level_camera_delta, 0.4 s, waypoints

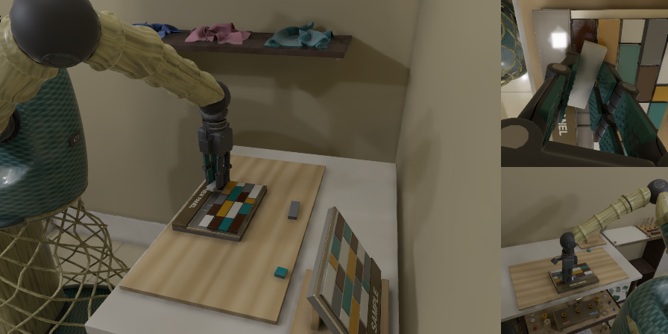R -101 543 993, -1 100 1, 83 1 -56, 22. Base. Camera 617, -1 46 89, 100 2 0

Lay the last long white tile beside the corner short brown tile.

R489512470500466500495 B500500500
